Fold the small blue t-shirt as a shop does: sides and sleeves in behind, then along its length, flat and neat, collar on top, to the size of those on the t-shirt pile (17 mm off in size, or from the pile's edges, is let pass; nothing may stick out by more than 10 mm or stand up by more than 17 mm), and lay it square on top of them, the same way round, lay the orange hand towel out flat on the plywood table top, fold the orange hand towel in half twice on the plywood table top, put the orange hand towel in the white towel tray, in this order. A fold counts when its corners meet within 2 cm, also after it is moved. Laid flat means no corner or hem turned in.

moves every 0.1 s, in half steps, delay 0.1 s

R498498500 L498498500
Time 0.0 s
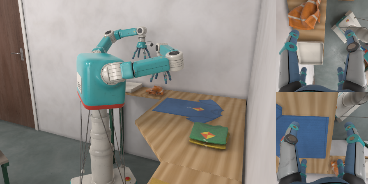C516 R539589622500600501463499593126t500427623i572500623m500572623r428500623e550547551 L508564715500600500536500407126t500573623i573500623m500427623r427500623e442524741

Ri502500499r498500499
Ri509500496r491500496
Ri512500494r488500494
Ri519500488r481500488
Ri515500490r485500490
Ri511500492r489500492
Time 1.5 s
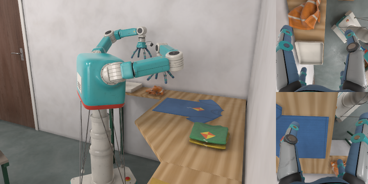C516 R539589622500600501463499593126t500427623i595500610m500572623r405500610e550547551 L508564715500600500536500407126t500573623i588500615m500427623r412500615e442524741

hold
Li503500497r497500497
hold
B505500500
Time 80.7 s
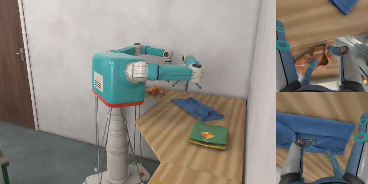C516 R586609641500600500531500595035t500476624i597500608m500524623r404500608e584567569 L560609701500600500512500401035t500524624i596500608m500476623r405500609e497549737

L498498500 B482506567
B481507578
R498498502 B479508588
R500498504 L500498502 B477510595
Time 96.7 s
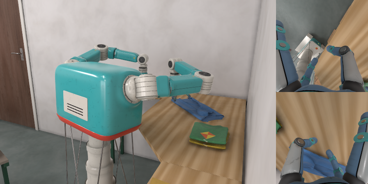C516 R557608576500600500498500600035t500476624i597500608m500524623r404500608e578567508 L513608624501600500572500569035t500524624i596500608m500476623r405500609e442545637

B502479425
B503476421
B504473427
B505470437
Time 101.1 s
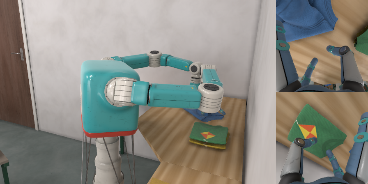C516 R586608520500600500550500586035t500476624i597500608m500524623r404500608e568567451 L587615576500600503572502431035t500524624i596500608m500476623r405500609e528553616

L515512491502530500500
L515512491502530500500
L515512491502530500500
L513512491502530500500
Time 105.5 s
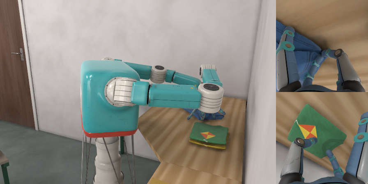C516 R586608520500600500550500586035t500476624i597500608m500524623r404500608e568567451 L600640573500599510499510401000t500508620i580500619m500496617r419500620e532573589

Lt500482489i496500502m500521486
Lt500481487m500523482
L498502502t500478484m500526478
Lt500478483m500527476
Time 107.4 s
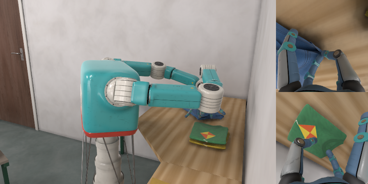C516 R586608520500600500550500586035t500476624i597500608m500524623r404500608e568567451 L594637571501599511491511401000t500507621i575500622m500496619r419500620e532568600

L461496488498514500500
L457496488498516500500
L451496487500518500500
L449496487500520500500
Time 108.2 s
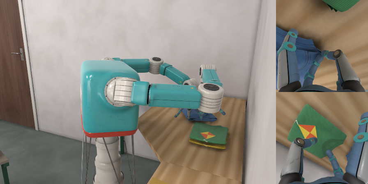C516 R586608520500600500550500586035t500476624i597500608m500524623r404500608e568567451 L578636566504599510470510405000t500508621i575500622m500496619r419500620e529563613

hold
hold
hold
hold
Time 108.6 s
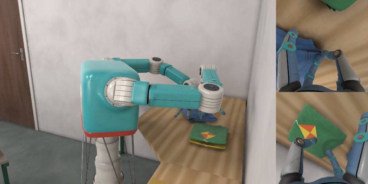C516 R586608520500600500550500586035t500476624i597500608m500524623r404500608e568567451 L578637566503599510470510405000t500508621i575500622m500496619r419500620e529564613

R498498504 L488496499500502498500
R497498512502500498500 L478496501500506498500
R497498520502502498500 L468496504500510500500
R497500526504502498500 L462498506500512500500
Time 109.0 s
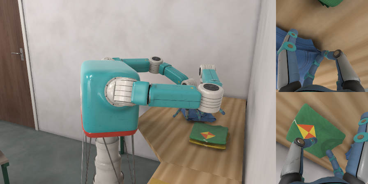C516 R586609523500600501551499586035t500476624i597500608m500524623r404500608e568567453 L574636567504599510466510406000t500508621i575500622m500496619r419500620e528562616

R498504532504502498500 L458498508500512500500
R498504534504502496500 L458498508500512500500
R498506536 L457498510500512500500
R498506538504502498500 L457498512500510500500
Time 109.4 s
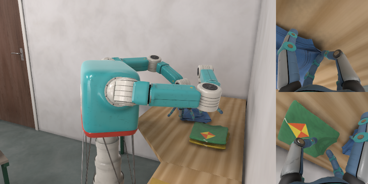C516 R586610529502600503552496585035t500476624i597500608m500524623r404500608e568568457 L566637568505599509459511410000t500508621i575500622m500496619r419500620e527561621

R498508542504502498500 L455498511500510500500
R497510546504502496500 L457498512500510500500
R501516550504504496500i497500503 L455496511500512500500
R501522550502504496500i496500504 L457494514500512500500
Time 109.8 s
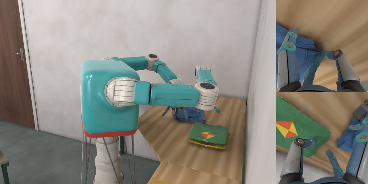C516 R585612539503600506553493585035t500476624i600500605m500524623r404500608e568569464 L557637571505599509452510413000t500508621i575500622m500496619r419500620e524560627

R499524556502504496500i497500503 L457498518500512500500
R499522556502504496500 L457500518500512500500e482488529
R499518548i499500501 L465498516500508500500
R500514534502500498500 L475496511500506500500
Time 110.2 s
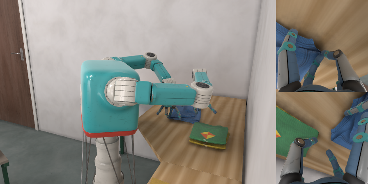C516 R586618551505600508555491583035t500476624i597500608m500524623r404500608e566572475 L548637575506599509445510417000t500508621i575500622m500496619r419500620e520558633

R499508518502500498500 L486498505
hold
hold
hold
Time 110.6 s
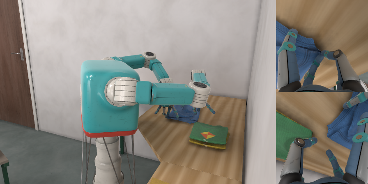C516 R586620554506599508555490583035t500476624i596500609m500524623r404500608e564572480 L546637576506599508443510418000t500507621i575500622m500496619r419500620e519557635

hold
hold
hold
hold
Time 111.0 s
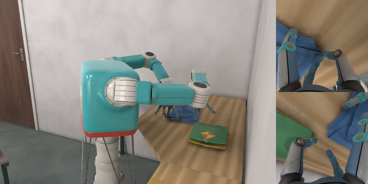C516 R586620554506599508555490583035t500476624i596500609m500524623r404500608e564572480 L546637576506599508443510418000t500507621i575500622m500496619r419500620e519557635

R496504506500496500500m500501500
R495512514500492500500t500499500
R495522524500490500500
R492530528500488500500t500498500m500502500
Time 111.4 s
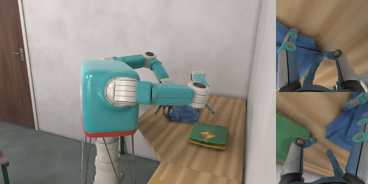C516 R585623557505599509551490585036t500475624i596500609m500525623r404500608e563574483 L546637576506599508443510418000t500507621i575500622m500496619r419500620e519557635

R493532526500486500500
R495532522502488500500
R497530518502492500500
R497530514
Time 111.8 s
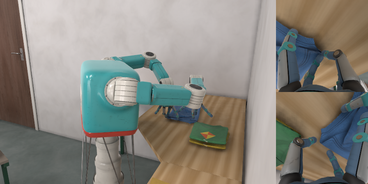C516 R584629562504599510544490589039t500474624i596500609m500526623r404500608e561576487 L546637576506599508443510418000t500507621i575500622m500496619r419500620e519557635

R497530510
R498528506
R498520504
R500514502
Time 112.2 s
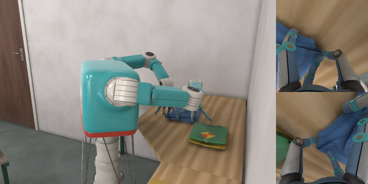C516 R584636564504599510543489589039t500474624i596500609m500526624r404500608e559580489 L546637576506599508443510418000t500507621i575500622m500496619r419500620e519557635

hold
R498500500
hold
hold
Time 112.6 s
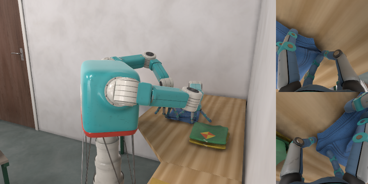C516 R584638564504599510543489589039t500474624i596500609m500526623r404500608e559581490 L546637576506599508443510418000t500507621i575500622m500496619r419500620e519557635

R500502498
R500506498
R498508500
R498508500
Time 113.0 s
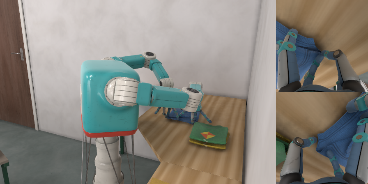C516 R585639564504599510543489589039t500474623i596500609m500526623r404500608e559581490 L546637576506599508443510418000t500507621i575500622m500496619r419500620e519557635

Rt500499500m500501500
R498508500
hold
Rm500500499
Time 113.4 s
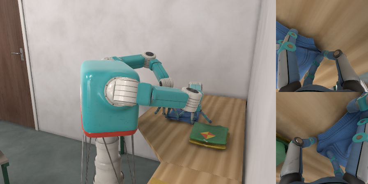C516 R585639564504599509543490590039t500474623i596500609m500527623r404500608e558582490 L546637576506599509443510418000t500507621i575500622m500496619r419500620e519557635

Rt500501501m500498500
R500506504t500503499i499500501m500493498
R502506506t500508497i497500502m500485495r503500502
R502508506t500517493i495500504m500475488r505500504
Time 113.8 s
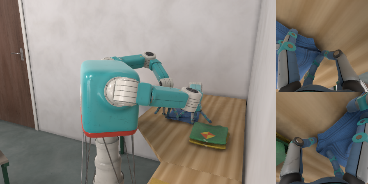C516 R585639564504599509543490590031t500477621i595500610m500522622r404500609e558582491 L546637576506599508443510418000t500507621i575500622m500496619r419500620e519558635

R502504504t500523488i495500504m500468479r505500504
R502500504t500520488i495500504m500473481r505500504
R502496506t500513493i495500504m500483490r505500504 L498496500
R500496506i494500504r505500504
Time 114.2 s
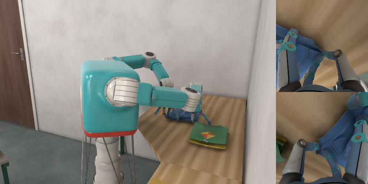C516 R585640565504599510543489589000t500491616i590500614m500504613r410500613e557582492 L546637576506599508443510418000t500507621i575500622m500496619r419500620e519557635

R500498506t500514492i494500504m500483489r506500504
R502498504t500517491i494500504m500481488r506500504
R502498504t500516492i494500503m500483490
R502498506t500516492i494500503m500484491r505500503
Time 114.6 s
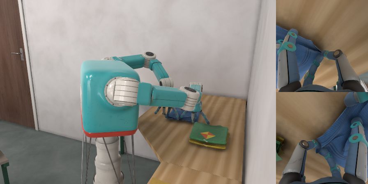C516 R586640566504599510543489589000t500490620i583500618m500503616r417500618e557581494 L546637576506599508443510418000t500507621i575500622m500496619r418500620e519557635

R502500506m500483490
R502500506t500517491i495500502
R502502506t500516491i495500502m500484490
Rt500515491
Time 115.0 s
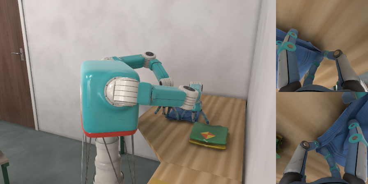C516 R586640567504599510543489589000t500490622i578500620m500503618r420500620e556581495 L546637576506599509443510418000t500507621i575500622m500496619r418500620e519557635

Rt500517489i498500501m500481486
Rt500523483m500474478
Rm500473477
Rm500473476r501500500
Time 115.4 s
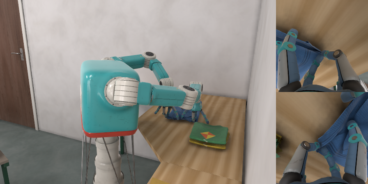C516 R586640568504599510543489589000t500491622i577500621m500504619r420500620e556581496 L546637576506599509443510418000t500507621i575500622m500496619r418500620e519557635

Rt500523482
Rr501500500
Rr503500501
hold
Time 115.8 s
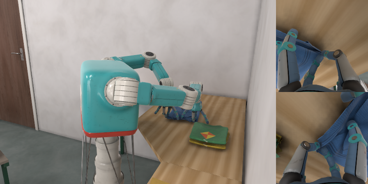C516 R586640568504599510543489589000t500491622i577500621m500504619r421500621e556581496 L546637576506599509443510418000t500508621i575500622m500496619r418500619e519557635

Rr503500501
hold
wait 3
R500498502 L500496500
R500494502500498498500 L500494500500502500500
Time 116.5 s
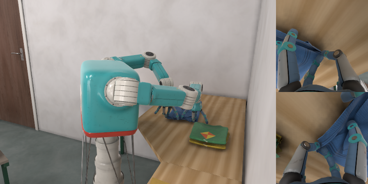C516 R586640568504599510543489589000t500491622i577500621m500504619r425500622e556581496 L546637576506599509443510418000t500508621i575500622m500496619r418500619e519557635

R498484500 L500488502500504500500
R498474498502498498500 L498482500500506500500
R498468498504498498500 L498476500500506500500
R498466498504496498500e513482485 L500472500
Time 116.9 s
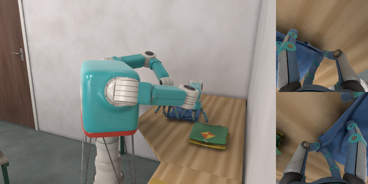C516 R586636568505599511542488590000t500491622i576500621m500504619r425500622e557579494 L546635576506599508441510420000t500508621i575500622m500496619r418500619e518555636

R500460498502496498500 L500466500502504500500
R502458498502496496500 L502462500502506500500
R504452496504494496500 L506452498502506500500
R508446496504492496500 L508444496504504498500
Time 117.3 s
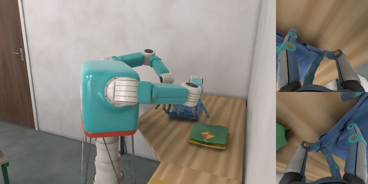C516 R587629568506599513539486591000t500491622i576500621m500504619r425500622e559576492 L546629576506599509438511422000t500507621i575500622m500496619r418500619e518552636

R514438497504492494500 L512436493504504498500
R516436495504490494500 L515430491504506498500
R516436495504490494500 L517428491504504498500
R518436493504494494500 L519428491504502498500
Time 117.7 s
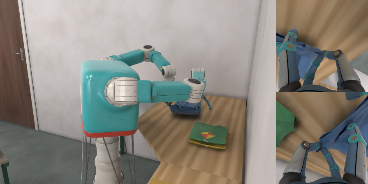C516 R590617567509598517533481593000t500491622i576500621m500504619r425500622e561570490 L549616575508599511435514425000t500507621i575500622m500496619r417500619e517545634

R518436493504496494500 L519430491502502498500
R519436491504496494500 L517432489e497464486
R519436491504496494500 L517434487e497462482
R519434487 L519432487e499468480
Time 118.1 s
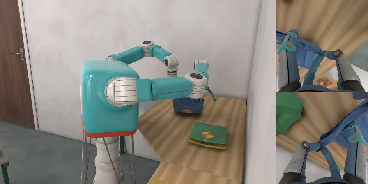C516 R595602565513597521527476593000t500491622i576500621m500504619r425500622e563562487 L554599573509599513435516426000t500507621i575500622m500496619r417500619e517535630

R521434485502498496500 L521432485500498500500
R521436485504498494500 L521434485498498500500
R511460489 L511460491
R502484496500500498500 L502484496
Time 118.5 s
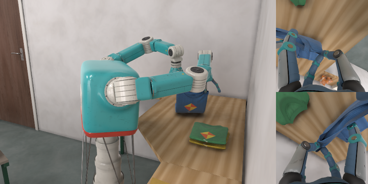C516 R599590563515596523525474593000t500491622i576500621m500504619r425500622e563556486 L558587570509599512435515425000t500507621i575500622m500496619r417500619e517531627

hold
hold
hold
hold
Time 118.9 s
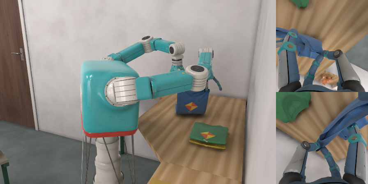C516 R600589562516596523525473593000t500491622i576500621m500504619r425500622e563555486 L559586570509599512435515425000t500507621i575500622m500496619r417500619e517530626

hold
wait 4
R509472490502500498500 L508470492
R519446483502498496500e501466490 L521444485e501490488
R525434475502498496500 L525436477498498502500e506476466
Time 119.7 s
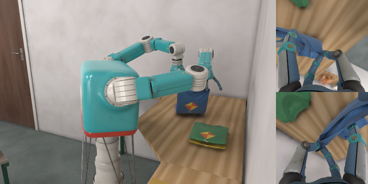C516 R601585561517596524525472593000t500491622i576500621m500504619r425500622e563552485 L560582569509599512435515425000t500507621i575500622m500496619r417500619e517529624

R525440475 L523442477
R526444473502502498500 L527442478498500500500
R528444470 L529444476496502502500
R530446464500504500500 L534446472492504504500
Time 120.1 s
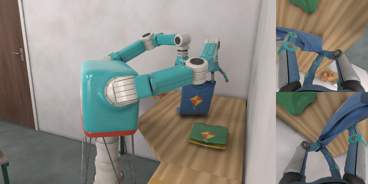C516 R607573556519595525525471592000t500491622i576500621m500504619r425500622e562545483 L567570564508599510436513425000t500507621i575500622m500496619r417500619e519524615

R532448460500508500500 L536446468490504505500
R533448456500510500500 L538450468488506505500
R533454454500510500500 L536456466486506505500
R529462456502510500500 L530462466486506503500
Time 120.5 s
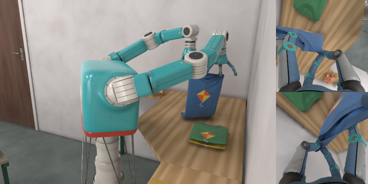C516 R614562547520595524530471591000t500491622i576500621m500504619r425500622e560539483 L575559557503600502432504427000t500507621i575500622m500496619r417500619e522524603

R523470455502510502500 L524470465486506503500
R514478457500510502500 L516478465484504501500
R508484458496510504500 L508484464484504499500
R500488458494510506500 L500488466484504497500
